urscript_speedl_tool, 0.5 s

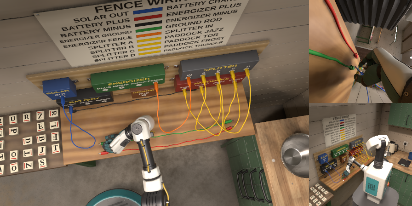R -221 1258 169, -81 54 22, -27 -1 -96, 12, tips 15 28 124, 15 66 126, 7 43 74, -10 40 66, -21 39 60. Base. Camera 1293, 0 96 27, 100 0 0

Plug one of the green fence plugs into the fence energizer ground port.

speedl(in_tool([0.022, -0.018, 0.025, 0.00, 0.00, 0.00]), a=5)
rq_move(223)
set_thumb([0.000, 0.000, 0.000])
set_index([0.000, 0.000, 0.000])
set_middle([0.000, 0.000, 0.000])
set_ring([0.000, 0.000, 0.000])
set_little([0.000, 0.000, 0.000])
set_base([0.000, 0.000, 0.000])
